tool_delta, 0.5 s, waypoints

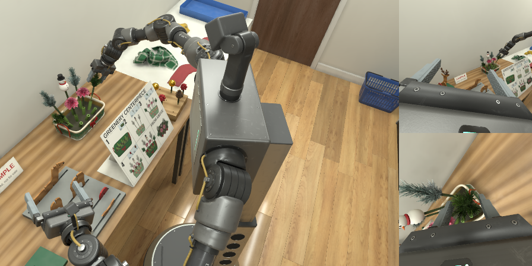R -384 1123 1359, -48 87 -7, 72 44 54, 61. L -275 782 477, -61 7 79, 76 30 57, 110. Base. Camera 1295, 10 72 68, 99 -14 0

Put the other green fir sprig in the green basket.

R494500512500499499494 L500500500 B500500500
